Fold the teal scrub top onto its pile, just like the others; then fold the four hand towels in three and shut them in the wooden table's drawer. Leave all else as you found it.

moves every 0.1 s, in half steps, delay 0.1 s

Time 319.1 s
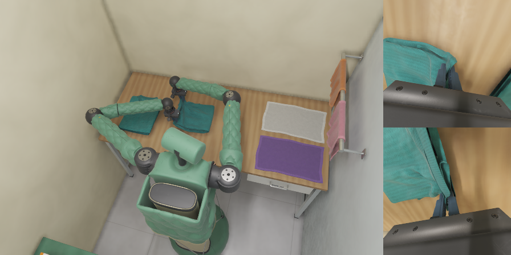C557 R443949605515599496405516527007e534865534 L430949554515599495405516527008e303876521

L501498498
hold
hold
L502496496
hold
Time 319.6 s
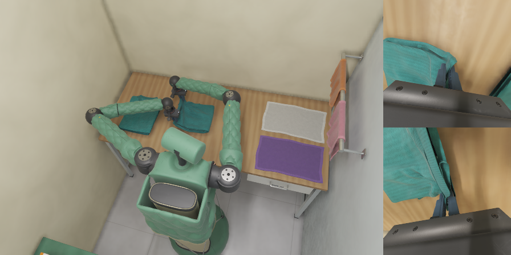C557 R442949605515599496405516527007e534865534 L430949554515599495405516527008e303876521

hold
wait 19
R502492496 L502494496
R504488497 L504490497
R506482497 L505482496502500501500
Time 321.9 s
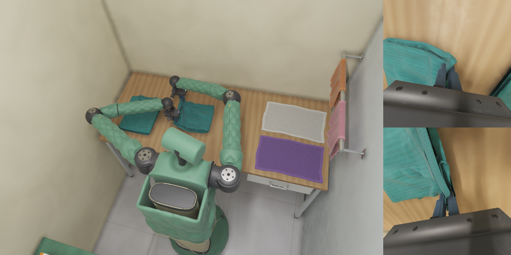C557 R443948605515599496405516527007e535864534 L430948554515599495405516527008e303876521

R506478497 L507478495
R507470495499500502500 L510470494
R508464493 L512464495e512486511
R512456495501500503500 L512456495501500503500
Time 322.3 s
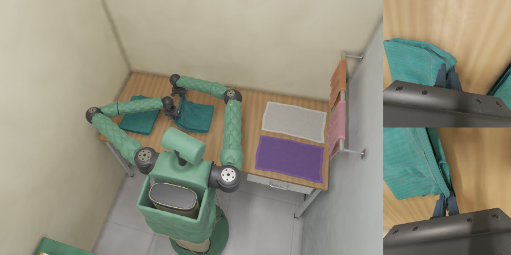C557 R444942605514599496405515526007e537861533 L432942553514599496405515527008e304873522

R514450496 L510450494
R515442494501500503500 L510442494501500503500
R511436492 L507438495
R513432493501500503500e502470496 L507432495501500503500
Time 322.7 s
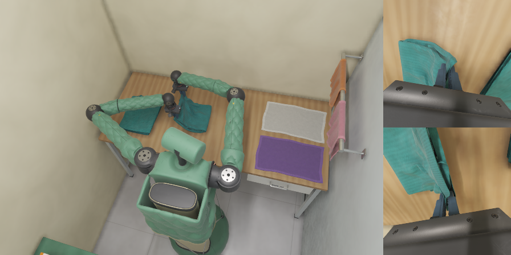C557 R447930604513599496404513527007e541855532 L434929553513599497404513527008e306869524

R512430495501500503500e503470495 L505430496500500504500
R510428494501500503500 L504428497501502503500
R508426493501502503500 L504428497501504503500e510474508
R508426493501508503500 L498426499501508503500e509472505
